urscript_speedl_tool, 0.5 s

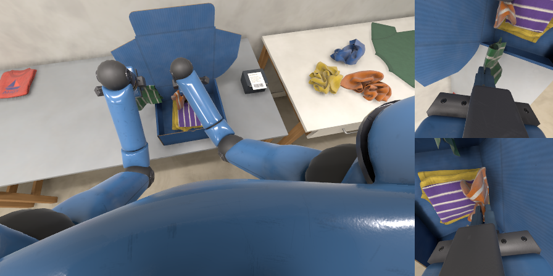R -104 633 524, -7 92 38, -18 -38 91, 9. L -267 520 443, -11 84 54, 16 55 -82, 3. Base. Camera 1594, 0 92 40, 100 0 0

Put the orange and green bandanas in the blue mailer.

speedl(in_tool([0.000, -0.093, 0.008, 0.22, 0.01, 0.00]), a=5) # right
rq_move(237) # right
speedl(in_tool([0.000, 0.000, 0.000, 0.00, 0.00, 0.00]), a=5) # left
rq_move(246) # left
set_base([0.000, 0.000, 0.000])
